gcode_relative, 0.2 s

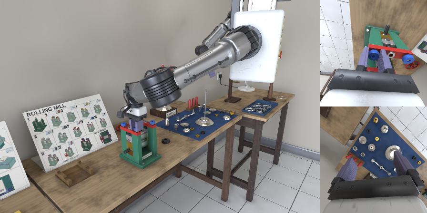R 327 -422 320, -31 -21 -93, -57 82 0, 94. L 445 346 203, 0 0 -100, 97 -25 0, 26. Base. Camera -94 1131 625, 44 -84 -32, -89 -46 -2

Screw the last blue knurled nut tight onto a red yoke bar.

T2 G91 G1 X0.0 Y0.0 Z0.0 A0.0 B0.0 C-23.7 S0.3
